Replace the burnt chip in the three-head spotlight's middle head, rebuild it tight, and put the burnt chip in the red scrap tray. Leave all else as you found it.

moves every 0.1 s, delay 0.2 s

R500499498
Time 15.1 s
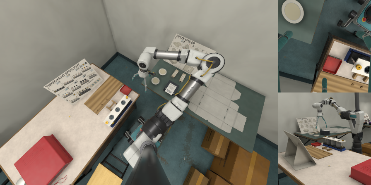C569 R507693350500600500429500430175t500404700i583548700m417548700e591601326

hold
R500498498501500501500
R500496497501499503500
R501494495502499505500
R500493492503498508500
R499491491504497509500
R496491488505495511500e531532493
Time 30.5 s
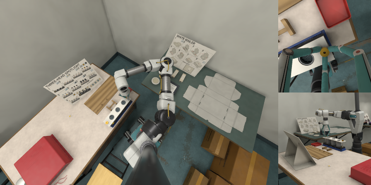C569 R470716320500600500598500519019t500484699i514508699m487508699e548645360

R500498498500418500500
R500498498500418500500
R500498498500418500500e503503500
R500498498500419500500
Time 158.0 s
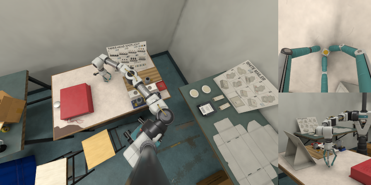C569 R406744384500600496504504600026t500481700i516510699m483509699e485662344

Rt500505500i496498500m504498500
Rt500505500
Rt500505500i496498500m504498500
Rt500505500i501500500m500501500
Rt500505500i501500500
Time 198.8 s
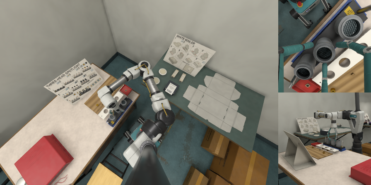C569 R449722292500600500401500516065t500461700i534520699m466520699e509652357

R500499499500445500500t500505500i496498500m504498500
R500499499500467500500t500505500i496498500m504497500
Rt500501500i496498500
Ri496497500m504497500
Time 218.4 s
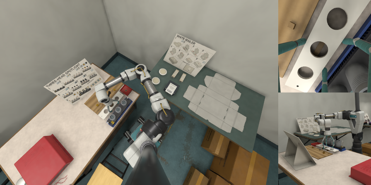C569 R430740306500600500581500442099t500442700i548528699m453528699e504658354

Rt500514499i488491499m512490499
Rt500522498i486489498m515488498
Rm515487498
Rt500524498i486485498m515484498
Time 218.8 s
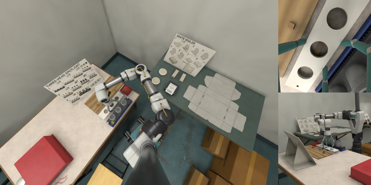C569 R430740306500600500581500442090t500443699i541526699m460527699e504658354

Rt500521499i488484498m512483498
Ri489483498m511482498
hold
Ri491482498m509482498
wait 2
R499491499i492483498m508482498
R499481499
R499465499t500523498i493483498m506482498
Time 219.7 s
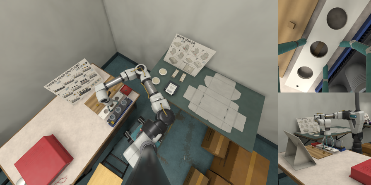C569 R430740306500600500581500442088t500442699i540525699m462525699e504658354

R500451498
R500437498i494483498e502468501
R502430497e501464499
R511432491e507465501
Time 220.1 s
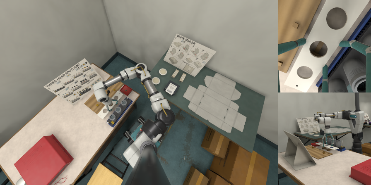C569 R430730306500600500581500442088t500441699i540524699m461524699e504652354

R523441482
R538460471
R549478463
R553495460
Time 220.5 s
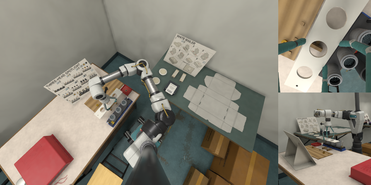C569 R434710303500600500581500442088t500441699i540524699m461524699e506642355

R551506462
R537515473
R522520483
R509517492
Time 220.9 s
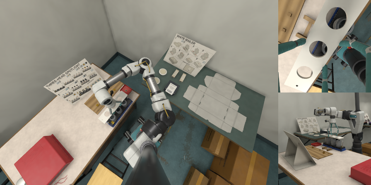C569 R449708292499600500581501442088t500441699i540524699m461524699e510642356

hold
hold
hold
hold
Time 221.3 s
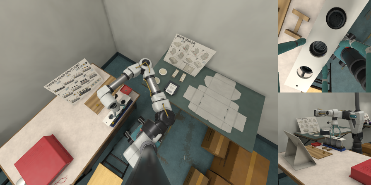C569 R453713289500600500581500442088t500441699i540524699m461524699e510644356

hold
R501500498
R501502498
R502504498
R502505498
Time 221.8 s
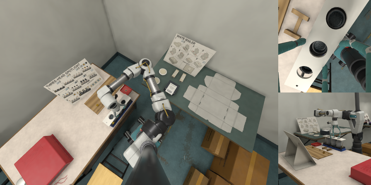C569 R453714289500600500581500442088t500441699i540524699m461524699e510645356

R501505498
R501505499
R500505499
R500505499e503501501
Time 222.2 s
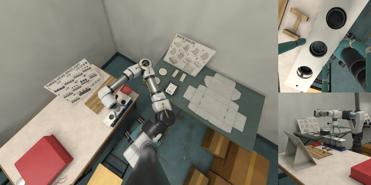C569 R453716289500600500581500442088t500441699i540524699m461524699e510646356

R500505499
R500504499
R500502498
hold
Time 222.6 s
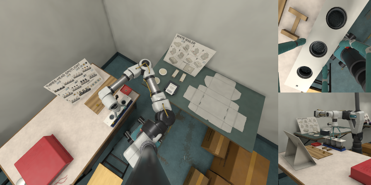C569 R453718289500600500581500442088t500441699i540524699m461524699e510646356

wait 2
R500500499t500512500i497492499m504492499
Rt500501500i500500501m500500501
Rt500499500i501500500m499500500
Rt500499500i502500500m498500500
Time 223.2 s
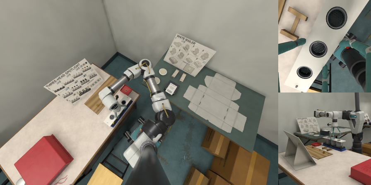C569 R453719289500600500581500442089t500440699i540524699m461524699e510646356

Rt500498500i502500499m498500499
Rt500498500i503501500m497501500
Rt500492500i513506500m487506500
Rt500494500i516507500m483507500
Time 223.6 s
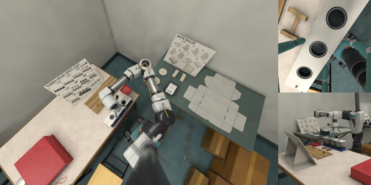C569 R453719289500600500581500442093t500438699i542526699m459526699e510646356

Rt500498500i510505500m489505500
Rt500503500i502501500m497501500
Rt500505500
Rt500505500
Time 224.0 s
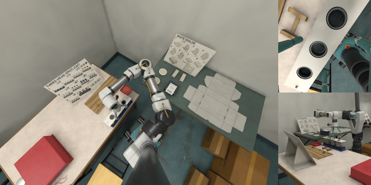C569 R453719289500600500581500442118t500432699i556532699m444532699e510646356

hold
hold
hold
R500488498
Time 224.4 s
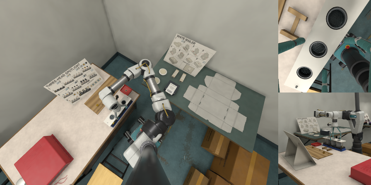C569 R453719289500600500581500442113t500438699i555531700m445531700e510646356

R499476499
R497463506501494500500
R493457516500486500500t500504500i498499500m502499500
R487465535500475500500t500509500i493496500m507496500
R480477552500466500500t500513500i490494500m510494500
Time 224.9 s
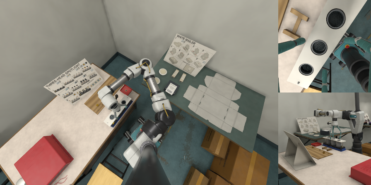C569 R453712290500600500583500444113t500438699i555531700m445531700e511642356

R476492564500460500500t500513500i490494500m510494500
R474503570501457500500t500512500i490494500m510494500e522510506
R473512571501456500500t500512500i489494500m510494500e518512505
R473518571501456500500t500512500i489494500m510494500e514512504
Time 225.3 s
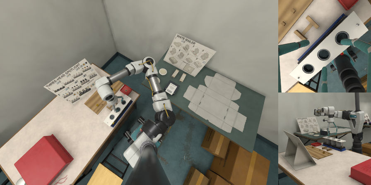C569 R447705305500600499597500476086t500453699i544525700m456525700e518643358

R474524569501456500500t500512500i489494500m511494500
R475529568501456501500t500511500i490494500m511494500
R476536564501455501500t500504500i490495500m510494500
R478542559501456501500t500504500i495497500m505497500
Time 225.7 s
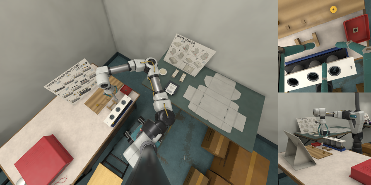C569 R438711327501600499598499522056t500468699i531518700m469518700e520647359

R481548550501457501500t500501500
R485551540501461501500t500507499i494496498m506497498
R490546526501468501500t500501500i499499500m501499500
R495537515501476501500t500505499i492496498m508496498
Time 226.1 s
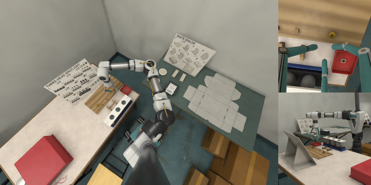C569 R432724346501600499577500564042t500473699i524514700m476514700e519654359

R498523506501485501500t500497501i502502501m498501501
R499511501
hold
hold
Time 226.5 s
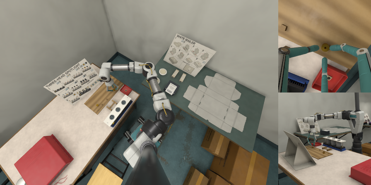C569 R430736351500600499558500581034t500476699i520512699m480511699e518659358

Ri501500500
hold
R500500499
R499505499
R499510500
R499514500
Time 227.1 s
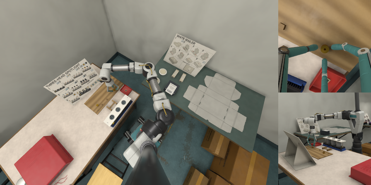C569 R429737351500600500557500582040t500474700i523513699m477513699e518659358

R499513500
R500509499
hold
hold
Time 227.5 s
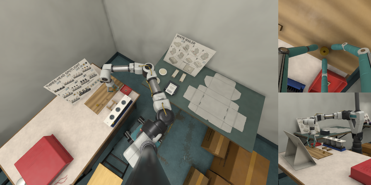C569 R429741352500600500557500582040t500474700i523513699m477513699e518661358

Rt500503500i498499500m502499500
Rt500505500i496498500m504498500
Rt500505500
Rt500505500i496498500m504498500
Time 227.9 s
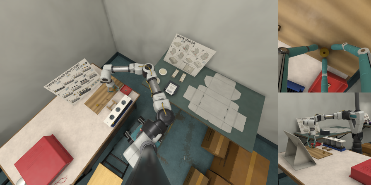C569 R429742352500600500557500582037t500475700i522513699m478512699e518661358

Rt500505500i496497500m504498500
Rt500505500i496497500m504498500
Rt500505500i496497500m504498500
Rt500505500i496498500m504497500
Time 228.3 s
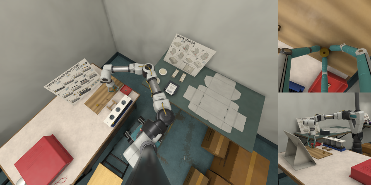C569 R429742352500600500557500582025t500482700i517510699m483510699e518661358

Rt500501500i499500500m501499500
Rt500506497i493496497m507495497
Rt500511495i487492494m514492494
Rt500515495i482490493m518489493
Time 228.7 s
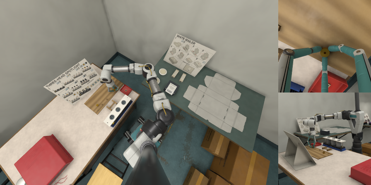C569 R429741352500600500557500582022t500484700i515509700m484510700e518661358

hold
Rt500513496
Ri484489494m518490493
hold
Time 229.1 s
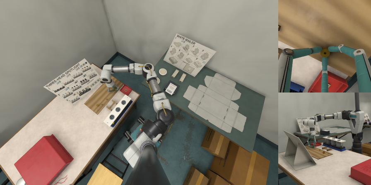C569 R429742352500600500557500582019t500486699i514509699m485509699e518661358

hold
R500488498500498500500t500510497i486491495m515491494
R501475497500494500500t500508498i488493496m512492496
R507457493500480500500
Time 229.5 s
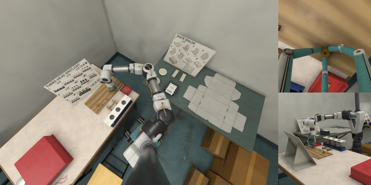C569 R429742352500600500557500582019t500486699i514508699m486509699e518661358

R516444486500466500500
R528438478500453500500t500509497
R539439470500445499500e532472506
R547444463500442499500t500510497i486492495m514492495
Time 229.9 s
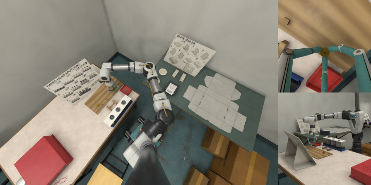C569 R432729349499600500538500592020t500485699i514508699m485509699e522655359

R553449460500441499500t500512496i485491494m516491494
R556454456500441499500t500513496i483490494m518489493
R559459455500441499500
R558467454500443499500i483490493
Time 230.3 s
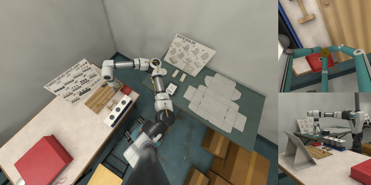C569 R446712339499600500478500598019t500485699i514508699m486509699e534647361

R556475457500447499500e538494499
R546488464499456498500e529496498
R534498473499466498500e524501499
R519503484499479499500
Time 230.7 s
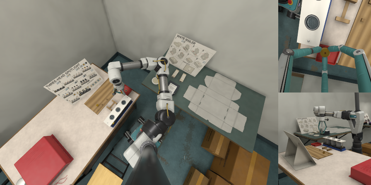C569 R463702326499600501427498568019t500485699i514508699m486509699e545645360

R509503491t500510497i486492495m515491494
Rt500508497i489493496m512493495
R501499497500499499500
R500499498
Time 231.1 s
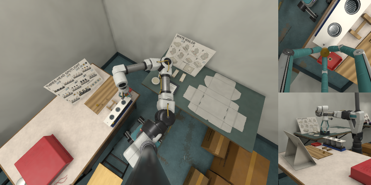C569 R470703321499600500413499549019t500485699i514508699m485509699e547645360

Ri489494496
R500500499
R500507498
R500515498
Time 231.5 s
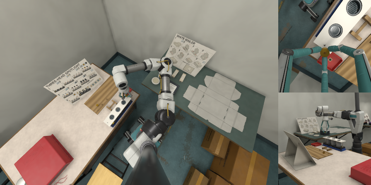C569 R470703321500600500412500548019t500485699i514508699m485509699e547645360

R500523498
R501525498
R501523498
R501518498
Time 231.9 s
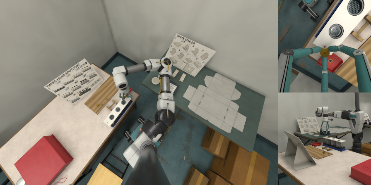C569 R470708321500600500412500548019t500485699i514508699m485509699e547648361

R500513498
R500509498
hold
R500502499
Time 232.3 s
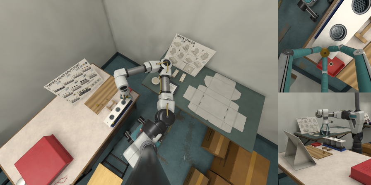C569 R470714320500600500412500548019t500485699i514508699m485509699e548651361

hold
hold
R499499498500524500500t500510498i486492495m514492495
R499499498500548500500t500510497e503498500
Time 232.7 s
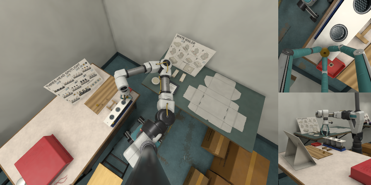C569 R470715320500600500412500548019t500485699i514508699m485509699e548651361

R499499498500569500500i486492494m515492494
R498500499500577500500
R498500499500579500500t500511497i485492494m515490494
R498499499500580500500t500513496i483491493m517489493e502497499
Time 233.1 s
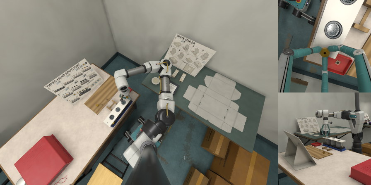C569 R470715320500600500444500583019t500485699i514507699m486509699e548650361

R498499499501581500500t500515495i481490492m519488492
R498499499501581500500t500516495i480490492m521487492
R498499500501581500500m521487491
R499499500500581501500t500515495i480489492e506498499
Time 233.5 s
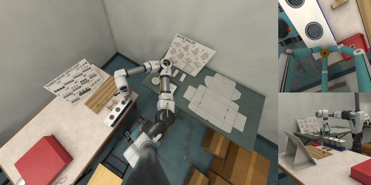C569 R469715320500600500526500597019t500485699i514507699m486509699e547649361

R499499501500581501500
R499499501500581501500
R499500501500581500500e504497499
R500500501500581500500
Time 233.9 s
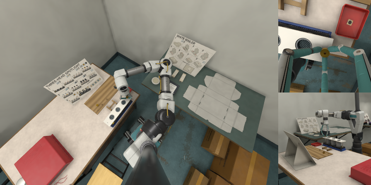C569 R469715321500600500590500543019t500486699i513508699m485509699e548649361

R500499501500581500500
R501499500501581500500
R501499500500581500500e506497499
R501499500500581500500
